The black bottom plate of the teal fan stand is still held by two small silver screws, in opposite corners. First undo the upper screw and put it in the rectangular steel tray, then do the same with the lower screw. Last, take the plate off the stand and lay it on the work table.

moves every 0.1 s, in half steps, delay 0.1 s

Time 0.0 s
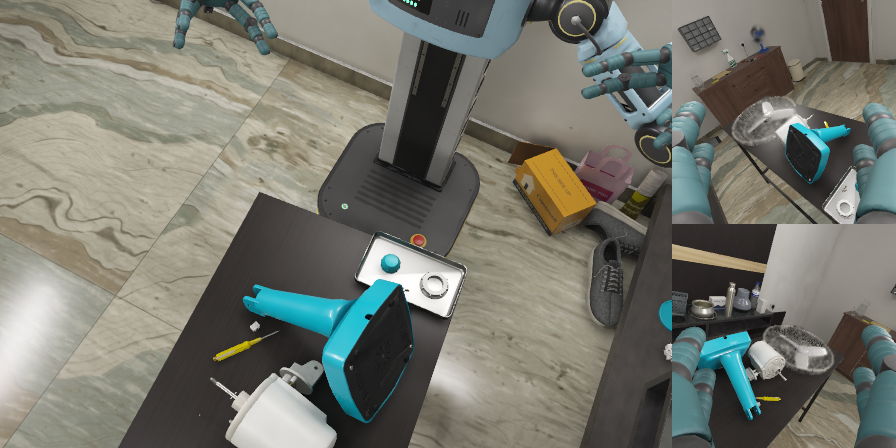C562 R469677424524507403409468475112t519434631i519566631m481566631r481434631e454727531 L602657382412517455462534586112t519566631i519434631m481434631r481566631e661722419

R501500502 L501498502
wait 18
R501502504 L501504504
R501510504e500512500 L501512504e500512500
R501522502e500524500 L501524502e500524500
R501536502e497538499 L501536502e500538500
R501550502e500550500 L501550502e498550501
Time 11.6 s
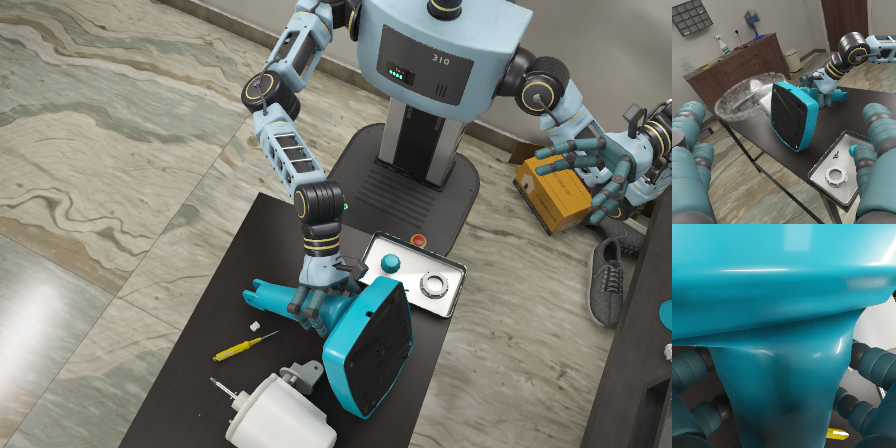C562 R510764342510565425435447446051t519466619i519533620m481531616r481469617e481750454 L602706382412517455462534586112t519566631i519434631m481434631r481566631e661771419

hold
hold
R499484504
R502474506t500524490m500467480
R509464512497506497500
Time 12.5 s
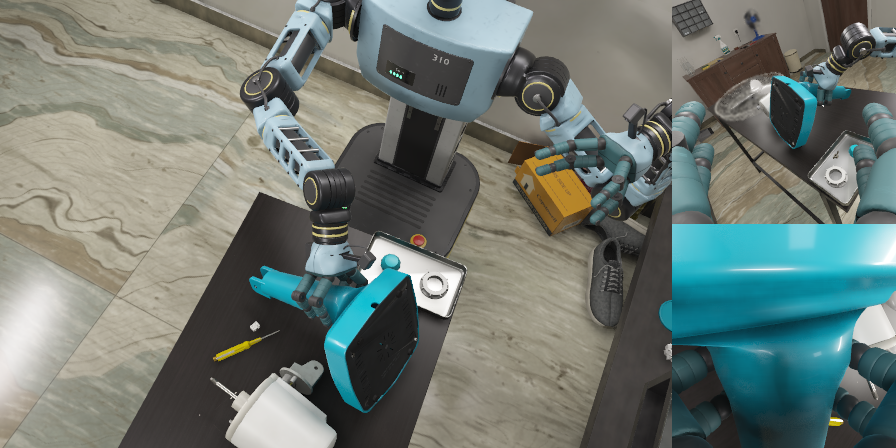C562 R513758345504565424430448451051t519466619i519533620m481531616r481469617e481747454 L602706382412517455462534586112t519566631i519434631m481434631r481566631e661771419

R540492545497532499500
R540494545497534499500
R538496548499534498500e524504489
R538496548499534498500e529504487
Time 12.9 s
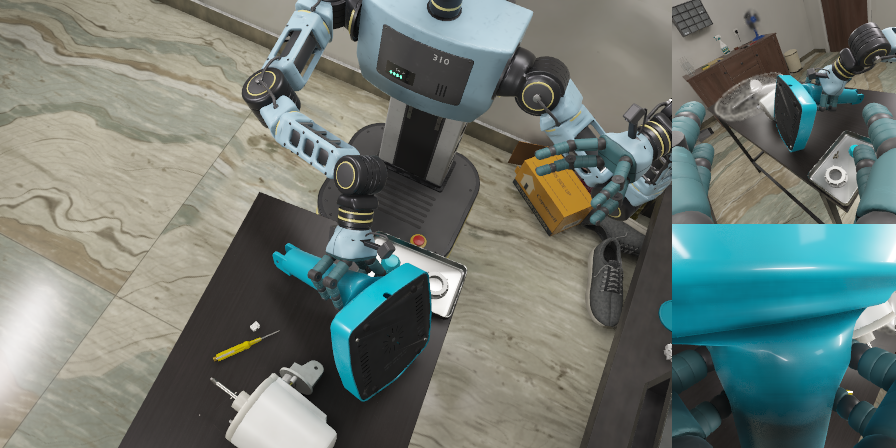C562 R519757352491565424423447465051t519466619i519533620m481531616r481469617e482747453 L602706382412517455462534586112t519566631i519434631m481434631r481566631e661771419

R538498548499534498500e528494488
R538504546499534498500t500518489i500477479m500480481r500521480e524480489
R534512541499530498500t500517481i500482477m500487483r500513483e520476491
R525522529499522498500r500513483e514478493
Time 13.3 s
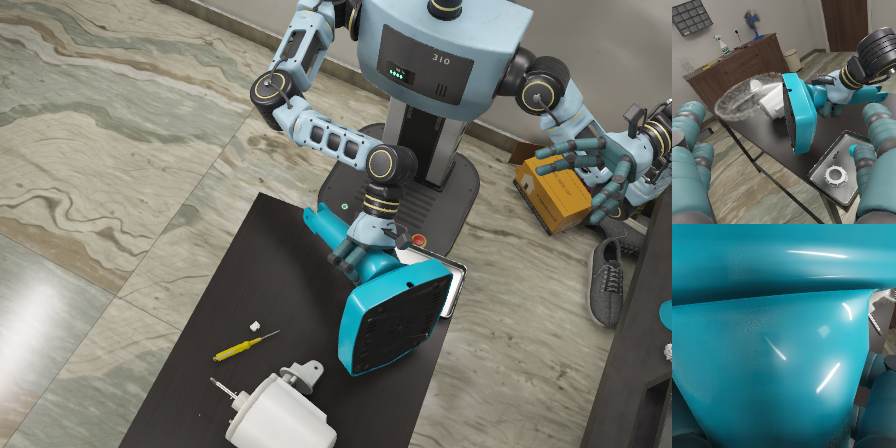C562 R524758359477565427417448479019t519479614i519515613m481510608r481490607e486746452 L602706382412517455462534586112t519566631i519434631m481434631r481566631e661771419

R513526519t500516483i500483479e507486495
R504526511t500515486i500483481m500488483
R500520506
R499514504
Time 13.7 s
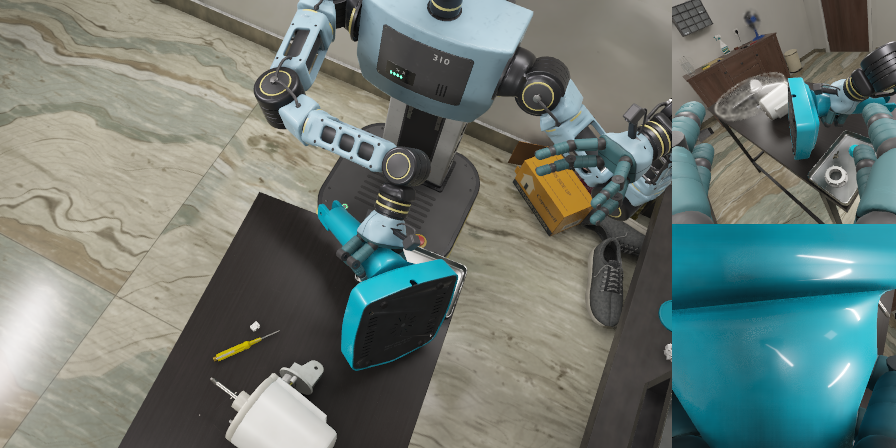C562 R527762362472565429416448486018t519480612i519514612m481509607r481491606e487744451 L602707382412517455462534586112t519566631i519434631m481434631r481566631e661771419

hold
Rt500514487i500484482m500487482r500512484
R499496504
hold
Ri500484483m500487481r500512483
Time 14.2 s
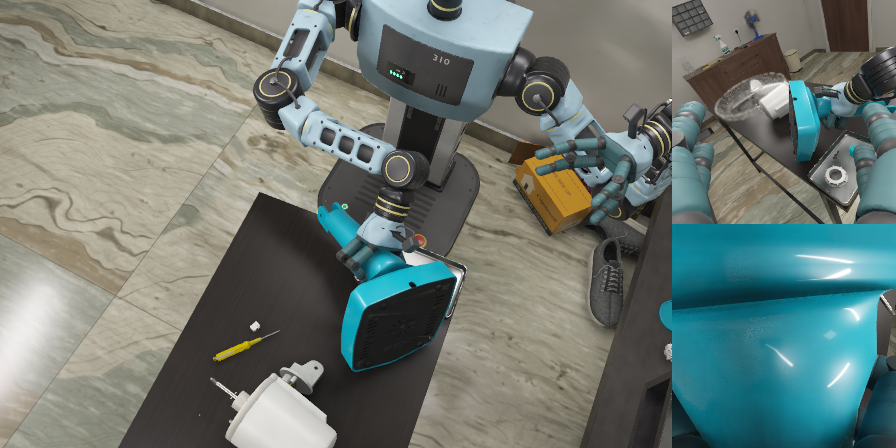C562 R527764362472565429416448485018t519480612i519515612m481509607r481491606e487745451 L602706382412517455462534586112t519566631i519434631m481434631r481566631e661771419

hold
hold
R499498503
Rt500514488i500484484m500487480r500512482
hold
hold
Ri500485485m500487479r500513481
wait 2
R499502496491498493500t500514489i500485486m500487478r500513480
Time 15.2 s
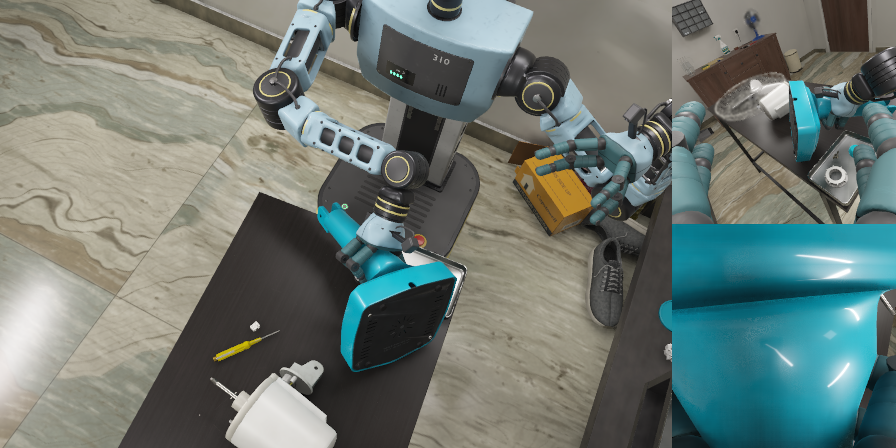C562 R526764362472565429416448485018t519480612i519515612m481509607r481491606e487745451 L602706382412517455462534586112t519566631i519434631m481434631r481566631e661771419

R498510490486496486500
R496516484482492479500
R496520482479490478500
R496520482479490478500m500487476r500513479
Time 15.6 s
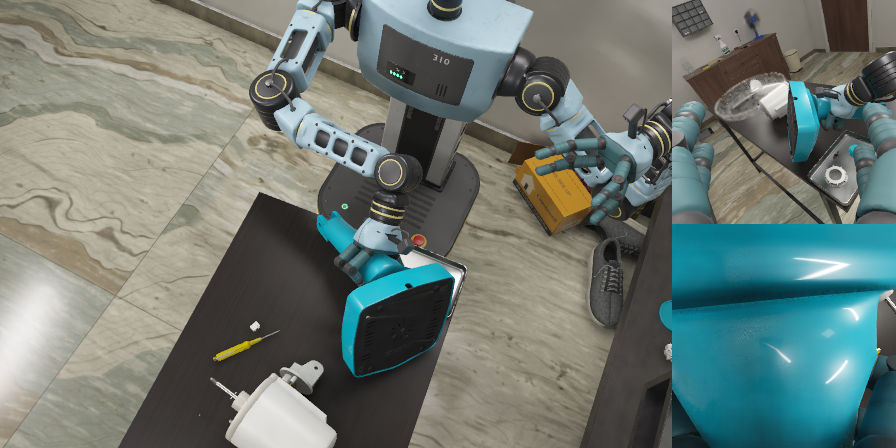C562 R526766359478562425413453486018t519480612i519515612m481509607r481491606e485747452 L602706382412517455462534586112t519566631i519434631m481434631r481566631e661771419

R497522486482492481500
R497520492488494485500t500513490i500485487
R499516498
hold
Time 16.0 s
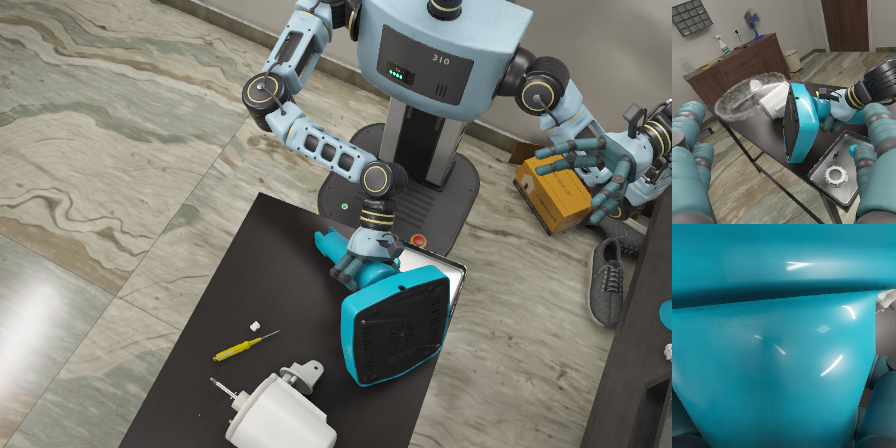C562 R526769357486558420410459486019t519480612i519515612m481509607r481491606e481752454 L602706382412517455462534586112t519566631i519434631m481434631r481566631e661771419

R498510501
Ri500486488m500487475r500513478
hold
hold
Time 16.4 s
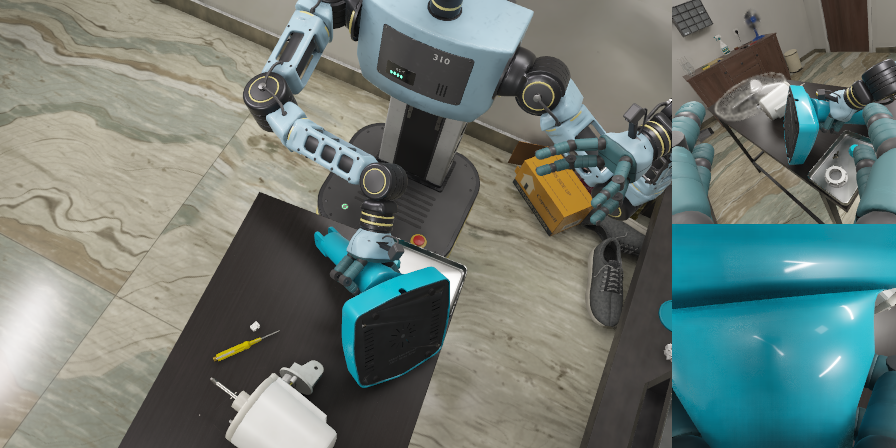C562 R526770357487560421410460484019t519479612i519515612m481509607r481491606e481752454 L602706382412517455462534586112t519566631i519434631m481434631r481566631e661771419

R498502501490500497500t500507496i500492495m500491488r500508490
R498500501t500499500i500499500m500500501r500500501
Rt500498500i500502500m500502500r500498500
R496500501t500496499i500504499m500504499r500497499
Rt500494499i500512497m500512499r500489499
Rt500481508i500525505m500527509r500473510
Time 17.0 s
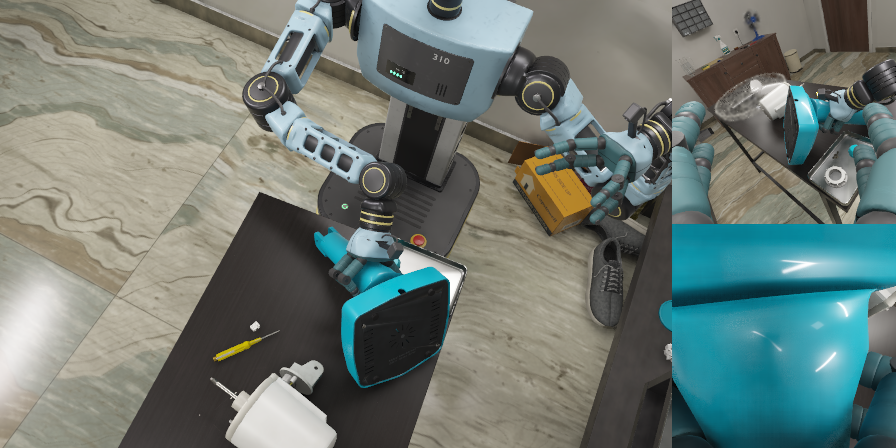C562 R526770357487559420410460485028t519474613i519519613m481514609r481486608e481752454 L602706382412517455462534586112t519566631i519434631m481434631r481566631e661771419

Rt500469517i500532517m500540521r500460522
Rt500476516i500521517m500544519
Rt500493508i500511511m500530511r500484512
Ri500504504m500513504
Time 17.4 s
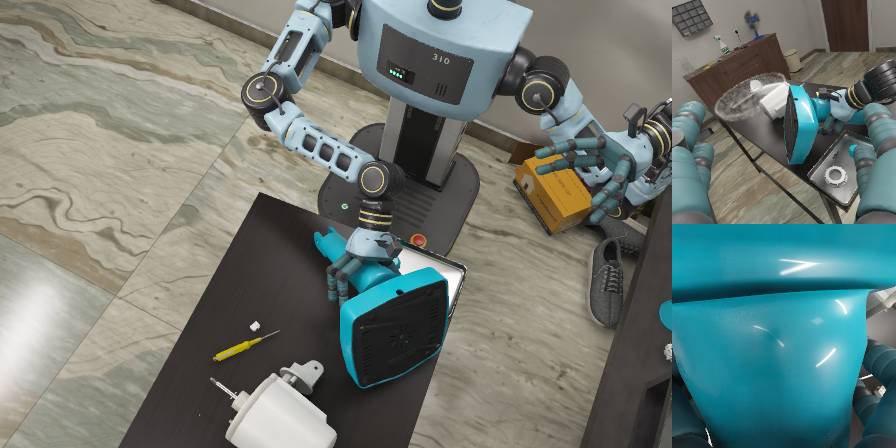C562 R526770357488558419409460485086t519445630i519548628m481556629r481449629e480752455 L602706382412517455462534586112t519566631i519434631m481434631r481566631e661771419

Ri500502502m500501503r500502502
Ri500501501m500495503
Rm500493502
R499502504m500492501
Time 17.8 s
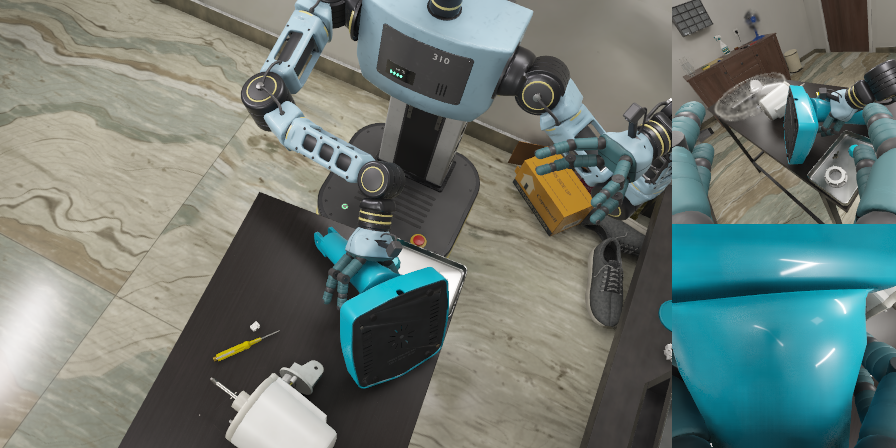C562 R526770357488558419409460485084t519450631i519550631m481561632r481450631e480752455 L602706382412517455462534586112t519566631i519434631m481434631r481566631e661771419

R502498510m500491500
R502492518m500492500
R503486526m500494499
R505476537m500496499
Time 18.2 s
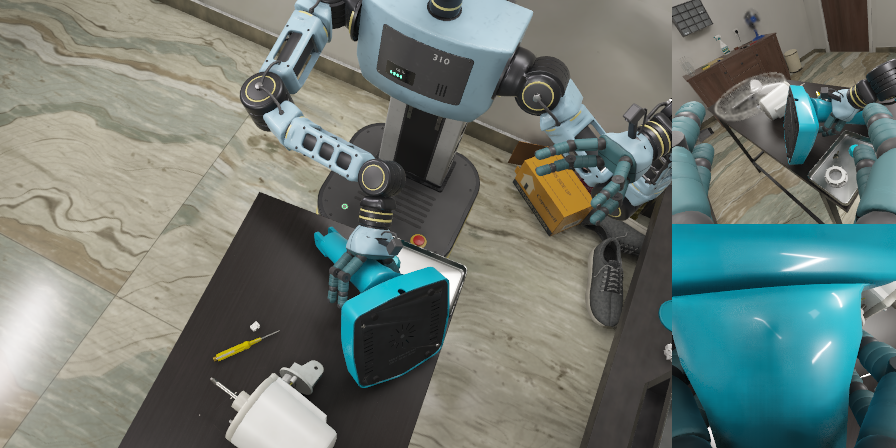C562 R526769358488557419409460486084t519450631i519550631m481551632r481450631e480752455 L602707382412517455462534586112t519566631i519434631m481434631r481566631e661771419

R506468547m500499499
R507458561
R510448575
R512440585e482484509
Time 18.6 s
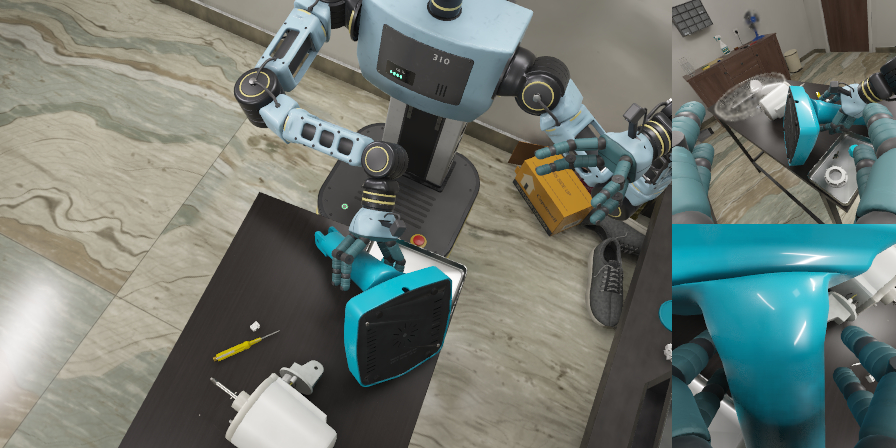C562 R528764365488557419409460486084t519450631i519550631m481549631r481450631e477751456 L602706382412517455462534586112t519566631i519434631m481434631r481566631e661771419

R514436591m500501500e484484508
R509450573
R505470545
hold
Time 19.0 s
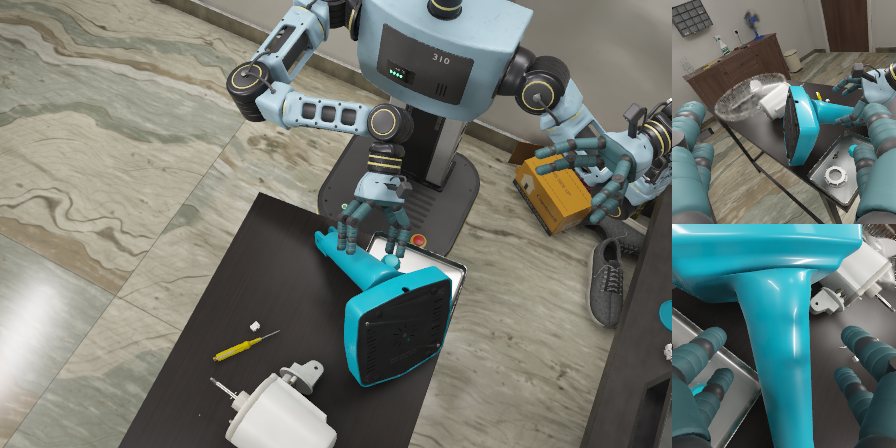C562 R530755378488557418409460486084t519450631i519550631m481550631r481450631e473749458 L602706382412517455462534586112t519566631i519434631m481434631r481566631e661771419

hold
hold
hold
R469490490497508497500t500508497i500492496m500493496r500508496 L481510505497510499500t500490500i500510500m500510500r500490500
R438480476494516494500t500513489i500488489m500489490r500511490 L462520505495522498500t500488500i500512500m500512500r500488500
